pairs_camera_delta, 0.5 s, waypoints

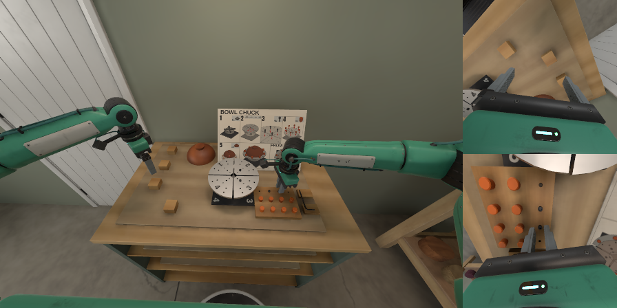R 207 144 656, -1 74 67, -16 -66 73, 19. L -324 34 589, 0 75 66, -69 -48 54, 104. Base. Camera 603, 0 -75 -66

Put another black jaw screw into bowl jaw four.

R: position x=+0 y=+12 z=+11 rotation rx=+0.0 ry=+0.0 rz=+0.0 | L: position x=+0 y=+1 z=+0 rotation rx=-0.1 ry=+0.4 rz=+0.3 | base forward=+0 left=+0 turn_left=+0.0
